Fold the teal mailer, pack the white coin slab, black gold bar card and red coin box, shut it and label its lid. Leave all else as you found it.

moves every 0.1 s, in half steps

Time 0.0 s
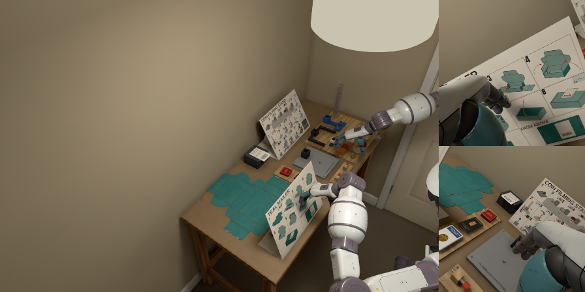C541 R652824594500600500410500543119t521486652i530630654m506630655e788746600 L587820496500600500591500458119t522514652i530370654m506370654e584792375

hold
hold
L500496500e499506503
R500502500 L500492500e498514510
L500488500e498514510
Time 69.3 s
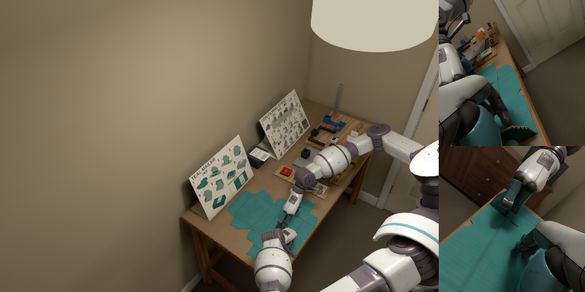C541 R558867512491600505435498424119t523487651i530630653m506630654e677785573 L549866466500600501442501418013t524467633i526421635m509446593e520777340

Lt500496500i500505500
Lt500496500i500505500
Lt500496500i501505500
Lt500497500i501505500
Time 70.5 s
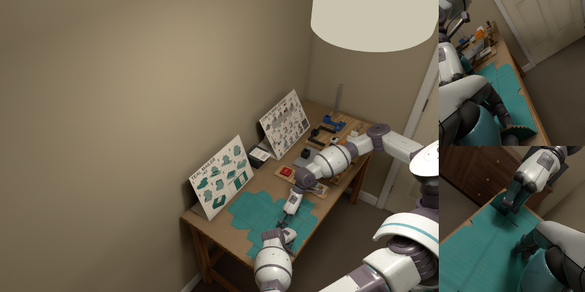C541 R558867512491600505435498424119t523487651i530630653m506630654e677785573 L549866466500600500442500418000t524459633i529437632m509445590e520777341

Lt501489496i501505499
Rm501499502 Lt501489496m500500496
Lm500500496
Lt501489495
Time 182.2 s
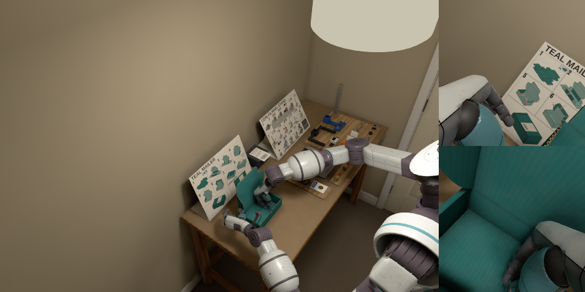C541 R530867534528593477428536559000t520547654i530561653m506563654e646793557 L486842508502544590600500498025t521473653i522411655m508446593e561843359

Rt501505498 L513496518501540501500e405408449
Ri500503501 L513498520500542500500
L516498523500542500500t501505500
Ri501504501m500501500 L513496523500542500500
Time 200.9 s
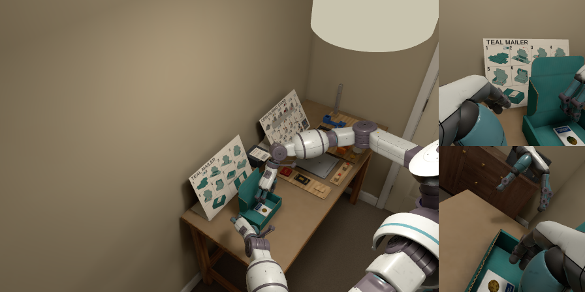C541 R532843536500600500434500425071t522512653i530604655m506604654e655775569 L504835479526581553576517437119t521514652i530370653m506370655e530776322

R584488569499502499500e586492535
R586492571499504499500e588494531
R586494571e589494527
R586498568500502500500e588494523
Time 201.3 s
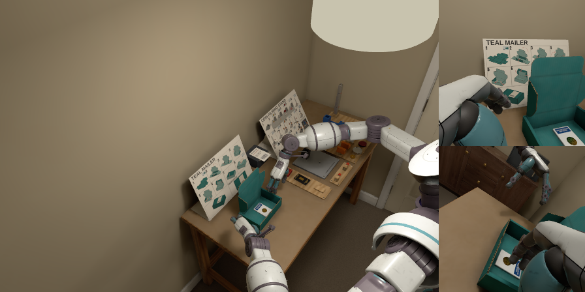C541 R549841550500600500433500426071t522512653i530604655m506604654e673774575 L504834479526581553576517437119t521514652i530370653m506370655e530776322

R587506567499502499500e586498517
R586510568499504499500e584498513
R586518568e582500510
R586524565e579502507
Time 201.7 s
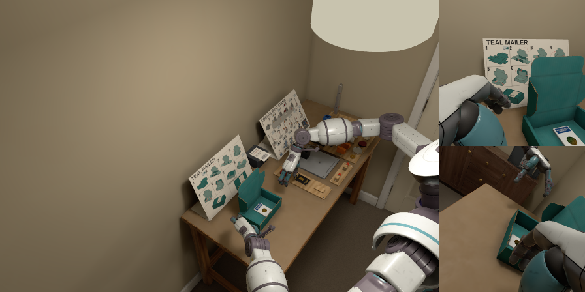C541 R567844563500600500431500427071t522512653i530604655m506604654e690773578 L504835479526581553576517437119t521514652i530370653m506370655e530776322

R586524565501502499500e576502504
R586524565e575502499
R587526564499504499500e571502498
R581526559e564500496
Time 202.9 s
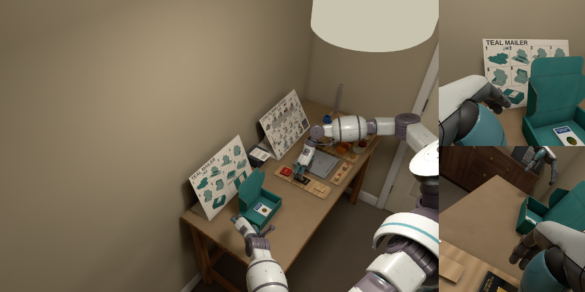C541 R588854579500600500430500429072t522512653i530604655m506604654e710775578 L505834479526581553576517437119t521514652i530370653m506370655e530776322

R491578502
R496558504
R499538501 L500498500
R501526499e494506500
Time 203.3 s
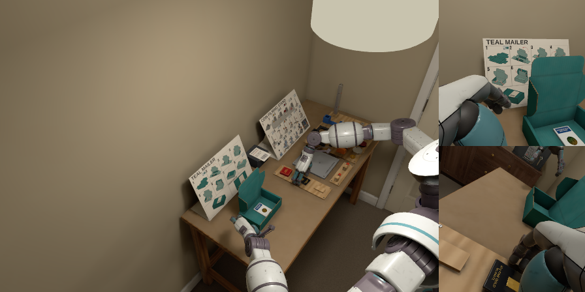C541 R587865580500600500430500429072t522512653i530604655m506604654e707781576 L504834479526581553576517437119t521514652i530370653m506370655e530776322

R500512500
hold
hold
Rm500501501
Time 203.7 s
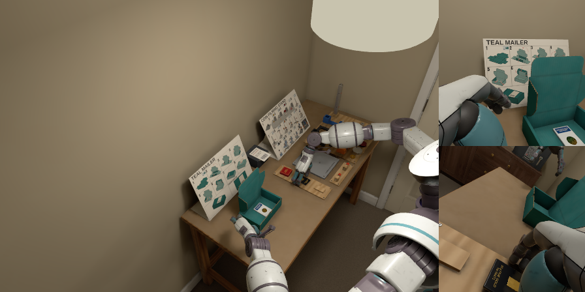C541 R587865580500600500430500429072t522512653i530604655m506604654e707781577 L504834479526581553576517437119t521514652i530370653m506370655e530776322

hold
R501504501t500502500i500497500m500497501
R501500501i500493500m500493501
Rt500501500i501500500m500490501
R501500501i500501500m500488500
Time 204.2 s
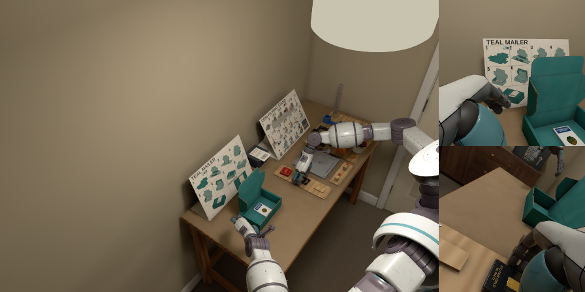C541 R587865580500600500430500429066t522512653i530601655m506597655e707781577 L504834479526581553576517437119t521514652i530370653m506370655e530776322

Rt500502500i500499500m500501500
Rt500508500i500494500m500501500
R501500499500498500500t500513499i500489499m500501499
Rt500516499i500489499m500496499
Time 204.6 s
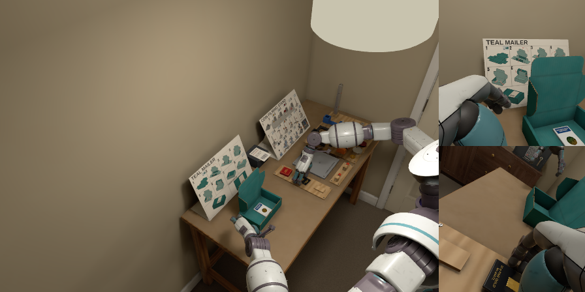C541 R587865580500600500430500428053t522521653i530595654m506595654e707781577 L504834479526581553576517437119t521514652i530370653m506370655e530776322

Rt500513499i500490499m500494499
Rt501511499i500491499m500494499
R500498500t501511499i500491499m500493499
R500490500t501512498i500491499
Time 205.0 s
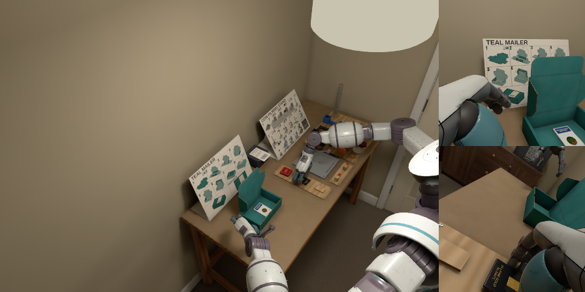C541 R587865580500600500430500428049t522523653i530593654m506593654e707781577 L504834479526581553576517437119t521514652i530370653m506370655e530776322

R500476500t501513498
R500460500
R500442500
R500426500e510466508
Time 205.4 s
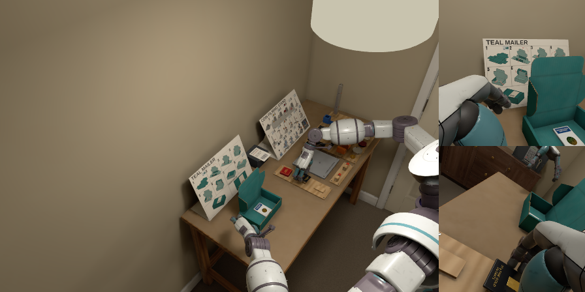C541 R587858580500600500430500428049t522523653i530592654m506592654e708778577 L504834479526581553576517437119t521514652i530370653m506370655e530776322

R501432501e507466507
R500462500
hold
hold
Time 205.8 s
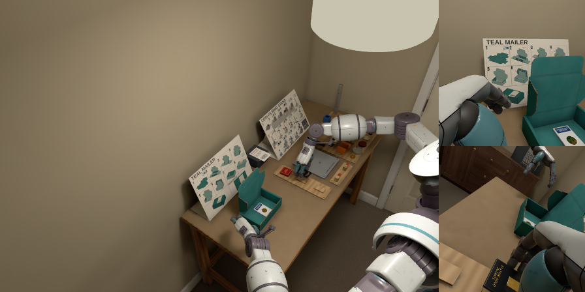C541 R588849580500600500430500428049t522523653i530592654m506592654e710774578 L504835479526581553576517437119t521514652i530370653m506370655e530776322

hold
hold
hold
R464490478 Lt500497501i500507501m500503500
R429482457500496500500 Lt500495501i500509501m500505500
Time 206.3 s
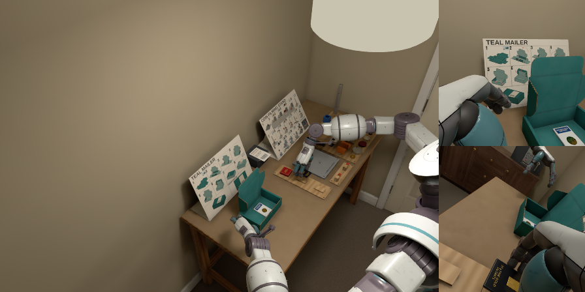C541 R586848579500600500430500429049t522523653i530592654m506592654e708774578 L505834479526581553576517437119t521514652i530372654m506371654e530776322

R405476440e416500503 Li500508501m500505500
R405478440501494499500e415496501 Lt500496501i500506500m500505500
R407476439e414494497 Lt500495500i500505500m500505500
R410478439500496500500e414498491 Lt500494500i500505500m500505500
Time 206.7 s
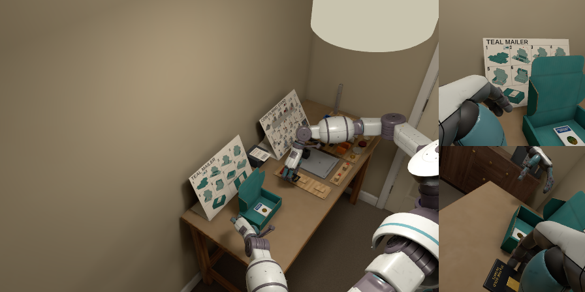C541 R569844569501600500433501426049t522523653i530592654m506592654e691774578 L504835479526581553576517437110t521509653i529381655m506376654e530776322

R412482439e416498487 Lt500495500i500505500m500505500
R416490434500496500500e417502486 Lt500495500i500505500m500505500
R416496428e420504483 Lt500494500i500505500m500505500
R417498424e423504481 Li500505500m500505500
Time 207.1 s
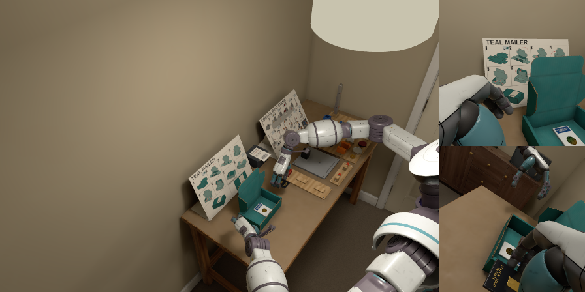C541 R550841554501600500434501425049t522523653i530592654m506592654e674774575 L504835479526581553576517437094t521500653i529388654m506383654e530776322

R419500422e425504476 Lt500495500i500505500m500505500
R420504424e425504474 Lt500495500i500505500m500505500
R424520425e426512469 Lt500495500i500505500m500505500
R430536431e429520467 Lt500495500i501505500m500505500
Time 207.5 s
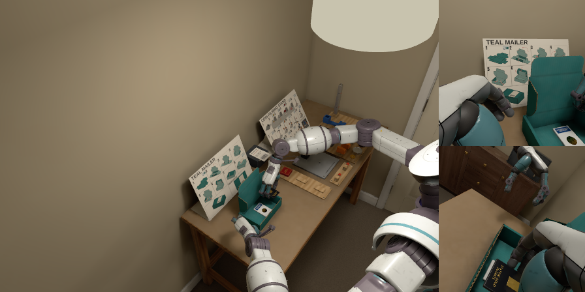C541 R536842540501600500434501424049t522523653i530592654m506592654e658775570 L504834479526581553576517437084t521495653i529394654m506389654e530776322

R445562448e444534465 Lt500495500i501505500m500505500
R459584464e459544467 Lt500495500i500505500m500505500
R480584483e479544473 Lt500495500i500505500m500505500
R495568494500500503500e494534484 Lt500496500i500505500m500505500
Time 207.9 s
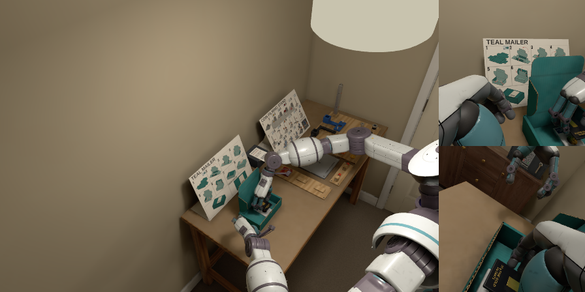C541 R525857530502600500435501424049t522523653i530592654m506592654e648783563 L504835479526581553576517437070t521488653i530400654m506396654e530776322

R501544501 Lt500495500i500505500m500505500
R504536502 Lt500496500i500505500m500505500
R501524501 Lt500496500i500505500m500505500
R499514501 Lt500496500i500505500m500505500
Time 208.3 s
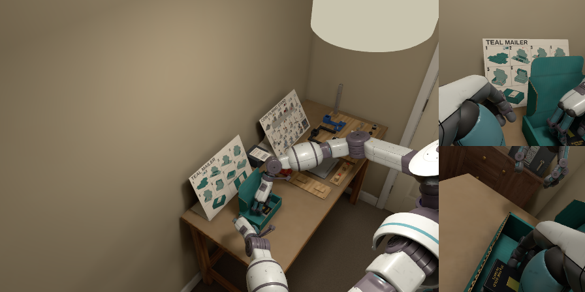C541 R525864531500600500434500424049t522523653i530592654m506592654e648786562 L505834479526581553576517437061t521484653i530406655m506401655e530776322

Lt500496500i500505500m500505500
Lt500496500i500505500m500505500
Lt500496500i500505500m500505500
Lt500496500i500505500m500505500
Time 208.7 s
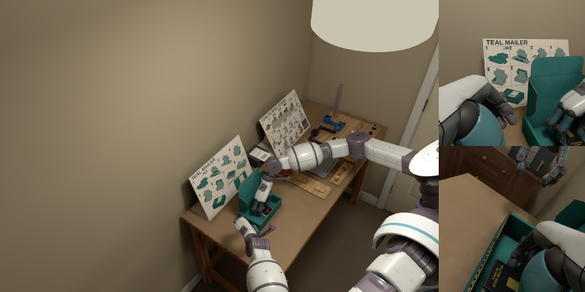C541 R525865530500600500435499424049t522523653i530592654m506592653e648787561 L505834479526581553576517437049t521479653i530413655m506408654e530776322

Lt500496500i500505500m500505500
Lt500495500i500505500m500505500
Lt500495500i500505500m500505500
Lt500495500i500505500m500505500
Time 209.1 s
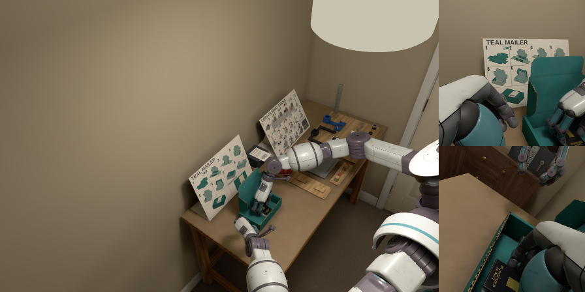C541 R525865530499600500435499424049t522523653i530592654m506592653e648787561 L505834479526581553576517437037t521474653i530419655m506414654e530776322

L497498500t500495500i500505500m500505500
Lt500495500i500505500m500505500
Lt500495500i500505500m500505500
Lt500495500i500505500m500505500
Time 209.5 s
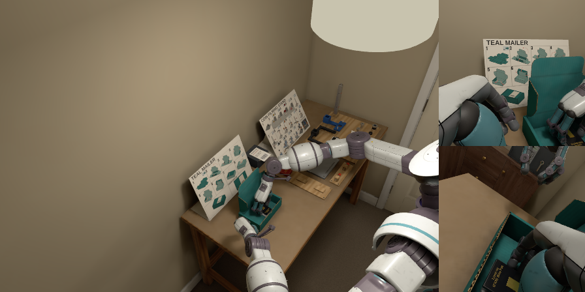C541 R525865530499600500435499424049t522523653i530592654m506592653e648787561 L504834478526581553576517437026t522468653i530425655m506420655e530776322

Lt500495500i500505500m500505500
Lt500495500i500505500m500505500
Lt500495500i500505500m500505500
Lt500495500i500506500m500505500
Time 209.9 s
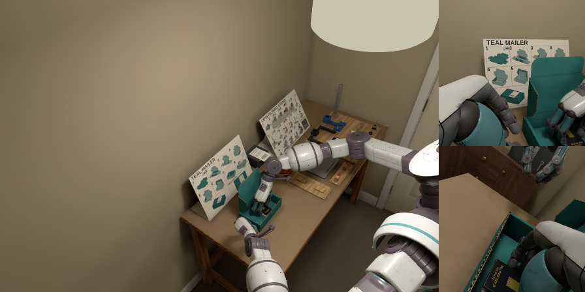C541 R525865530499600500435499424049t522523653i530592654m506592653e648787561 L504834479526581553576517437014t522462653i530431655m506426655e530776322

Lt500495500i500505500m500505500
Lt500495500m500505500
Rt500514498i499492499m500496501 Lt499495500m500505500
Rt500511498i499494499m500497500 Lt499495500m500505500
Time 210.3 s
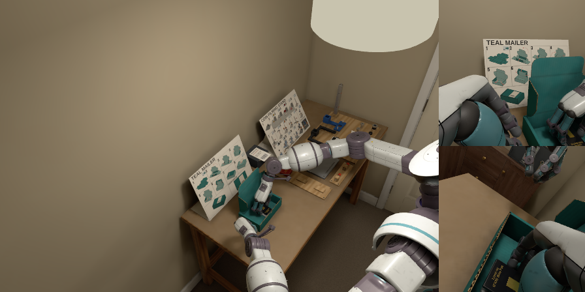C541 R525865530499600500435499424049t522523653i530592654m506592653e648787561 L504834479526581553576517437004t522457653i530435655m506431655e530776322

Rt500504500i500498500m500499500 Lt500495500
R501508501t500499500i501500500m500500499 Lt500494500
Ri501501500m500501500 Lt500498500
Ri500501500m500502500 Lt501491497i500506497m500503498
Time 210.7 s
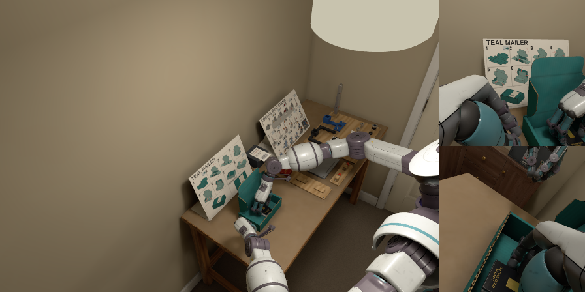C541 R525865530499600500435499424051t522520653i530593654m506592653e648787561 L504834479526581553576517437000t521452654i530435655m506436655e530776322

Rt500500499i500502500 Lt502484494i499511495m500505497
Rt500498500i500503500m500505501 Lt503477490i499515493m500507496
Rt500494500i500507500m500510502 Lt502485495i499510496m500503499
Rt500489500i500510500m500516502 Lt501494498i500505498m500500501
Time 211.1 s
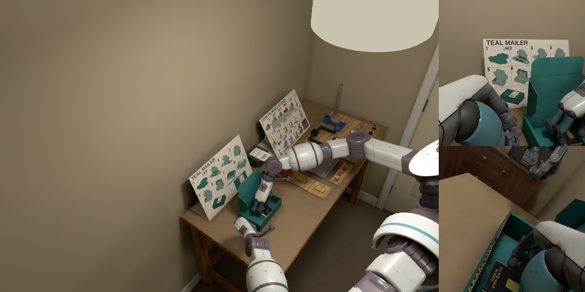C541 R525865531500600500434500424057t522518653i530596654m506594653e648787561 L504834479526581553576517437000t521448652i530436654m506439653e530776322

Ri500510500m499516502 Lt501501500i501501500m500498501
Rt499495500m500506500
Lt500500499
Rm500498500
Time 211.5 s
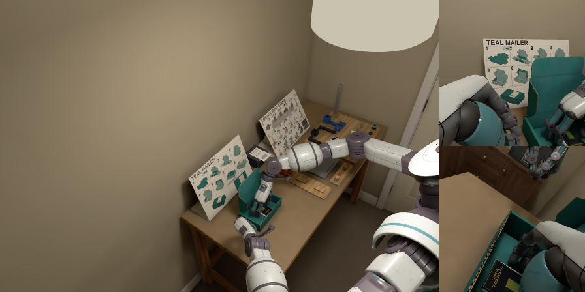C541 R525865531500600500434500424077t521509653i530606654m506608654e648787561 L504834479526581553576517437000t521450652i531436655m506437654e530776322

hold
R500498500
R500482500 Lt501498500
R500460500
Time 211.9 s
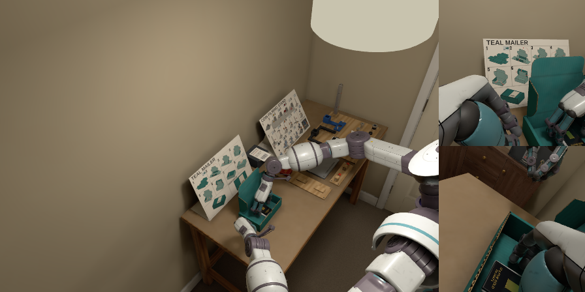C541 R525863531500600500434500425076t521510653i530606654m506607655e648786562 L504834479526581553576517437000t520451652i531436655m506437654e530776322

R500430500
R503412500e507452520
R514412506e517448525 Li499502499
R529428517
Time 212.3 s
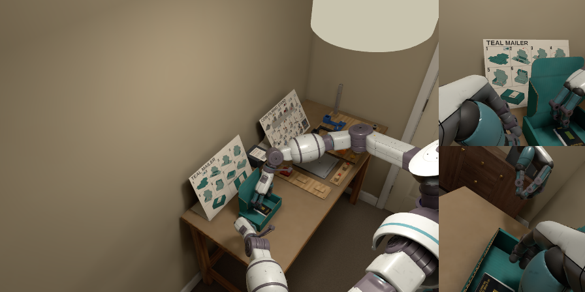C541 R526847531500600500434500425076t521510653i530606654m506607655e650778566 L504834479526581553576517437000t521451653i530436654m506437654e530776322

R550458544
R563476570499496499500
R572488586e569492529
R572492586499494499500e567490526
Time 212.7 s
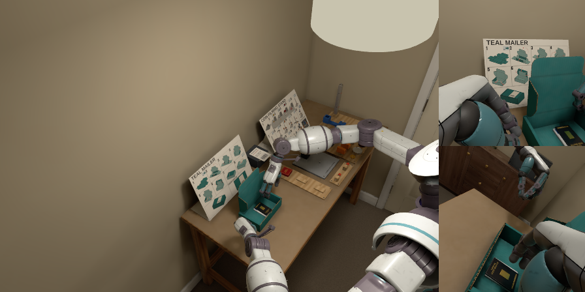C541 R537842542500600500436500423076t521510653i530606654m506607655e662775571 L504834479526581553576517437000t521451653i530436654m506437654e530776322

R569494588500496500500e564490523
R565500590500496500500e556498517 L500502500
R558506593500496500500e546500512
R552512596500496497500e534502507 Lt501497499
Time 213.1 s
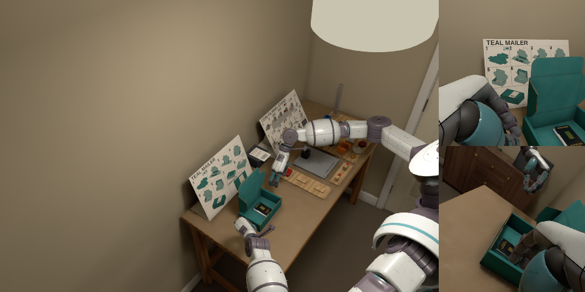C541 R550841560499600500438500422076t521510653i530606654m506607655e674774575 L504834479526581553576517437000t521451653i530436654m506437654e530776322

R546520599500496497500e522506504
R540522601e514506504
R539526600500496500500e506506500 Lt501498500
R539526600e500504500
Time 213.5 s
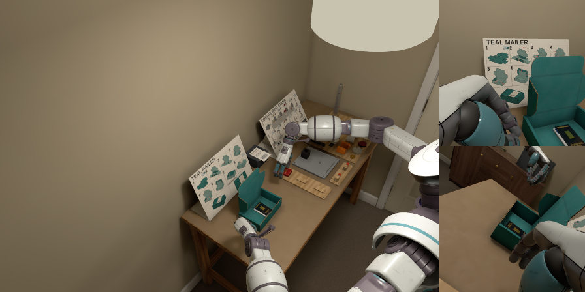C541 R560846583499600499440499420076t521510653i530606654m506607655e678776576 L504834479526581553576517437000t521450653i530436654m506437654e530776322

R537524601501496499500
R535524595
R522516561501498499500
R509506525
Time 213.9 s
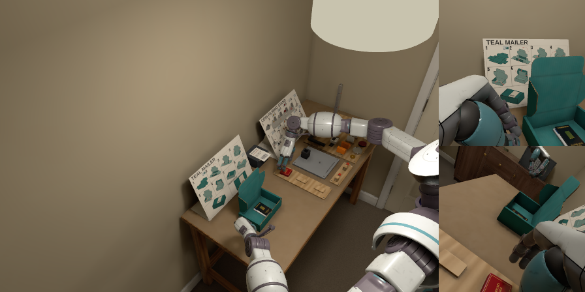C541 R566850598500600499442499419076t521510653i530606654m506607655e676777575 L504834479526581553576517437000t521450653i530436654m506437654e530776322

hold
hold
hold
hold
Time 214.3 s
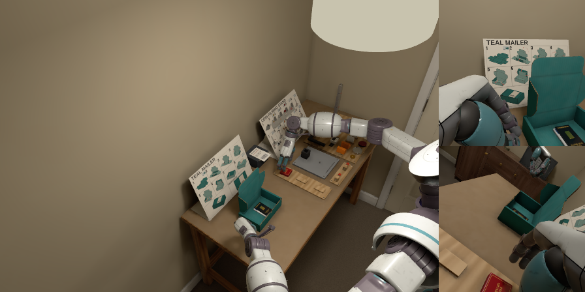C541 R566850598500600500442500419076t521510653i530606654m506607655e676777575 L504834479526581553576517437000t521450653i530436654m506437654e530776322

hold
R499500501
R499500501
hold
hold
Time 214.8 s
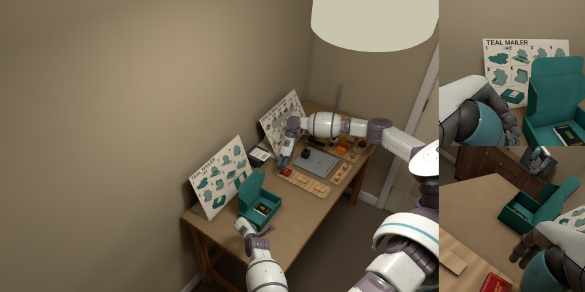C541 R566850598500600500442500419076t521510653i530606654m506607655e675777575 L504834479526581553576517437000t521450653i530436654m506437654e530776322

R502534496
R503566494e493526490
R503578494e491532490
R500556500e490522492
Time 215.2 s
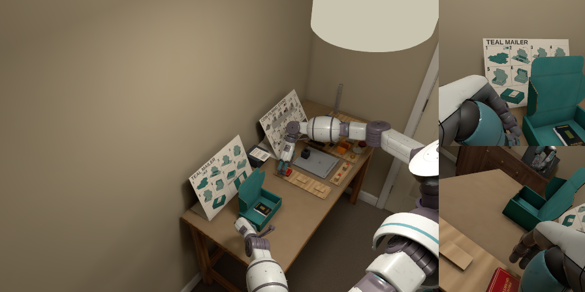C541 R566860598500600500442500419076t521510653i530606654m506607655e674781573 L504834479526581553576517437000t521450653i530436654m506437654e530776322

R499538499
R500526497
R500512500
hold
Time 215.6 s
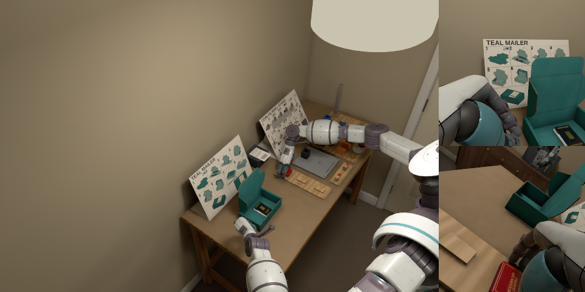C541 R566865597500600500442500419076t521510653i530606654m506606654e673784572 L504834479526581553576517437000t521450653i530436654m506437654e530776322

hold
hold
hold
R501504501t500504500i500496500m500497501
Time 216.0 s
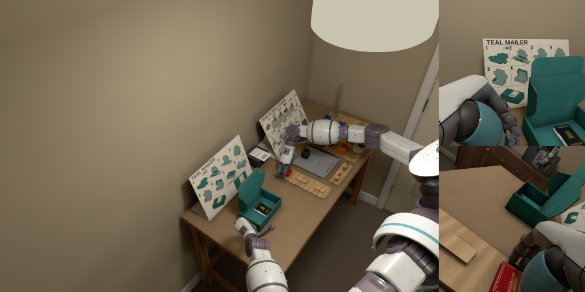C541 R566865597499600500442499419076t521509653i530606654m506606654e673784572 L504834479526581553576517437000t521450653i530436654m506437654e530776322

R501500501t500507500i500493500m500493501
Rt500501500i500490500m500490500
R501500501i500501500m500488500
Rt500501500i499500500m500497500
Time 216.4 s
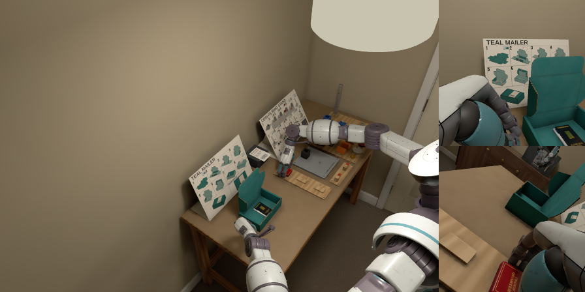C541 R566865598500600500442500419066t521511653i530600655m506595654e673784573 L504834479526581553576517437000t521450653i530436654m506437654e530776322

Rt501508500i499497500m500501500
Rt501514499i500491499m500501499
Rt501516499i500489499m500498499
Rt501514499i500490499m500495499
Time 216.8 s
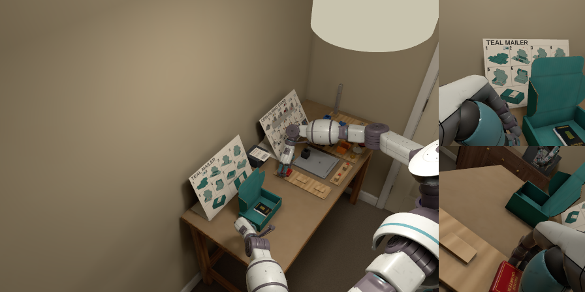C541 R566865598500600500442500419054t522521653i530595654m506596654e673783573 L504834479526581553576517437000t521450653i530436654m506437654e530776322

Rt501512499i500490499m500495500
R499494499t501512499i500490499m500494500
R500486500t501513499i500490499
R500468500t501514498
R500452500
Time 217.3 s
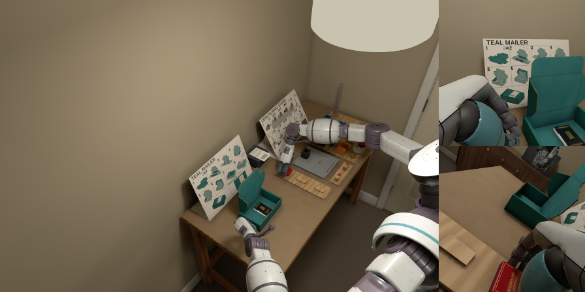C541 R566862598500600500442500419053t522520653i530593654m506594655e674782573 L504834479526581553576517437000t521450653i530436654m506437654e530776322

R500432500e514466512
R500426500e514462512
R500446500
hold
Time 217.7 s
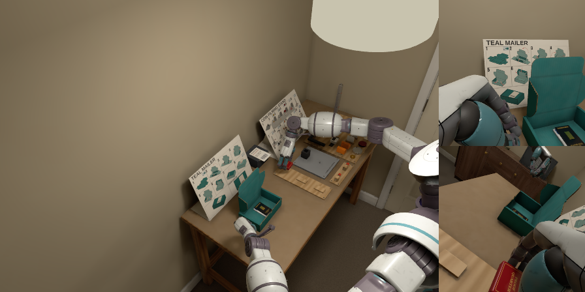C541 R566849598500600501442500419053t522521653i530594655m506594655e677776575 L504834479526581553576517437000t521450653i530436654m506437654e530776322

R500502500
hold
hold
hold
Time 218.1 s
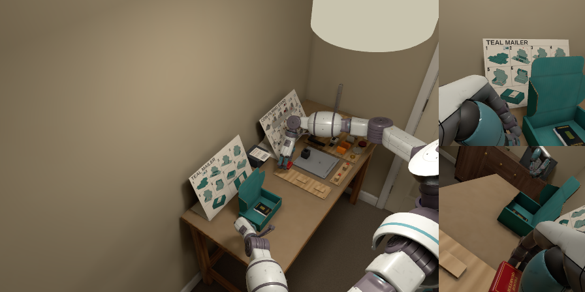C541 R566849598500600500442500419053t522521653i530594655m506594655e676776575 L504834479526581553576517437000t521450653i530436654m506437654e530776322

hold
R501498499
L500500500
R501500499
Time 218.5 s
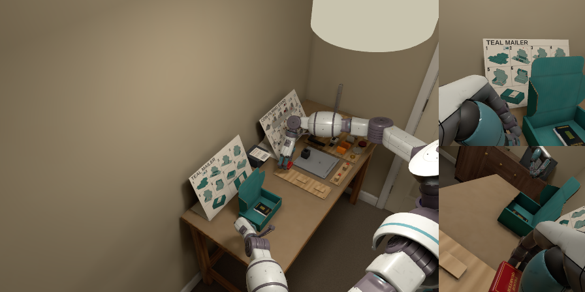C541 R566849597500600500442500419053t522521653i530594655m506594655e677776575 L504834479526581553576517437000t521450653i530436654m506437654e530776322

hold
hold
hold
R488490460500504500500
R477482421500506500500
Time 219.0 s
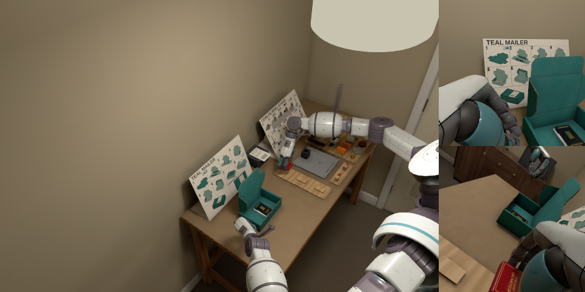C541 R565848593500600500440500420053t522521653i530594655m506594655e678776576 L504834479526581553576517437000t521450653i530436654m506437654e530776322

R471476394500506500500e522492507
R473476395500506500500e514488506
R470478395499506501500e507490505
R467480398499506501500e499494501
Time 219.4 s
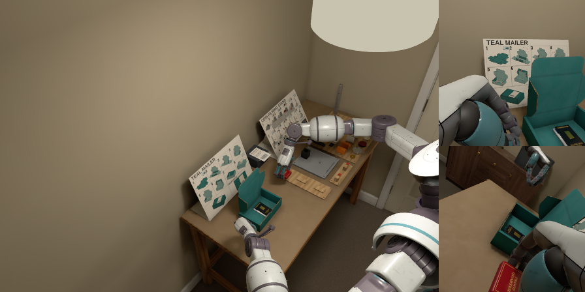C541 R559843572500600501437501422053t522521653i530594655m506594655e681774577 L504834479526581553576517437000t521450653i530436654m506437654e530776322

R461484400499506501500e485496498
R452486403499506501500e471498494
R439492409e450502489
R429498416e433506483
